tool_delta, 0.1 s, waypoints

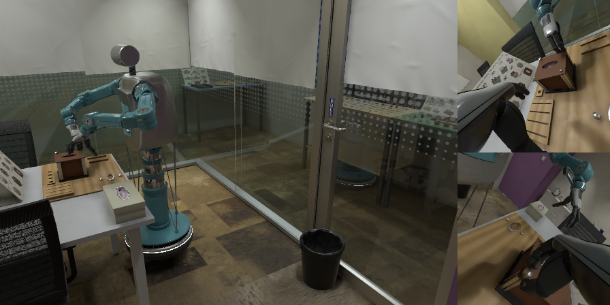R -906 617 1858, 2 100 -2, 50 -3 -87, 30, tips 15 25 124, 24 69 126, 7 70 125. L -759 567 1586, 0 100 0, 96 0 -28, 96, tips 15 29 113, 22 -122 114, 4 -123 115. Base. Camera 1517, -1 34 94, 100 2 0

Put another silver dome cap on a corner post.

R500490472500500500501t500500500i500500500m500500500 L518500514500500507500t499499501i500499500m500500500 B500500500
